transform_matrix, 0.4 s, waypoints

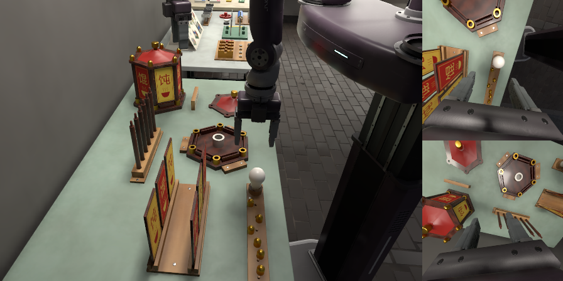R 420 -367 332, 1 0 -100, -18 98 0, 58. L 282 0 199, 0 1 -100, -96 27 0, 74. Base. Camera 510 582 646, -16 -79 -59, -98 19 1
right matrix: -0.984 -0.178 0.007 0.420 -0.178 0.984 0.003 -0.367 -0.008 0.002 -1.000 0.332; gripper: 0.058
left matrix: -0.269 -0.963 0.002 0.282 -0.963 0.269 0.007 0.000 -0.007 0.000 -1.000 0.199; gripper: 0.074
base: 0.000 0.000 0.000

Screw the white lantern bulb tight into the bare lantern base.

right matrix: -0.972 -0.233 0.007 0.450 -0.233 0.972 -0.004 -0.442 -0.006 -0.005 -1.000 0.313; gripper: 0.052
left matrix: -0.163 -0.987 0.000 0.263 -0.987 0.163 -0.002 -0.009 0.001 -0.001 -1.000 0.106; gripper: 0.071
